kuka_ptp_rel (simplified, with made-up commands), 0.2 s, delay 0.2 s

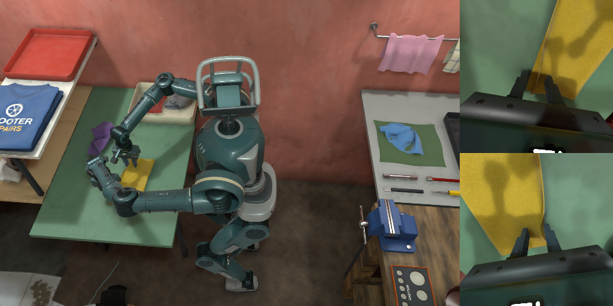R joints 84 27 -102 85 86 -75 -27, 499 -113 818, 0 0 -100, 100 -7 0, 30. L joints 88 9 -108 61 101 -76 -44, 536 51 825, -9 0 -100, -99 7 9, 36. Torso joints 363. Base. Camera -60 918 2274, 6 -61 -79, -100 -8 -1

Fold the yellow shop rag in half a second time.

R: PTP_REL {A1 0.29, A2 0.49, A3 -0.37, A4 1.48, A5 -2.14, A6 0.90, A7 1.58}
R: GRIP(42.3)
L: PTP_REL {A1 -0.01, A2 -0.03, A3 0.00, A4 -0.05, A5 0.01, A6 -0.01, A7 -0.03}
